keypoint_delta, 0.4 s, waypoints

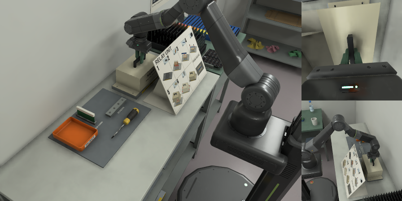R -17 803 1187, 0 100 0, -86 1 51, 14. Base. Camera 934, 4 68 74, 100 -5 0

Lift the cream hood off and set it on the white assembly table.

R496403492489500507512500494 B500500500
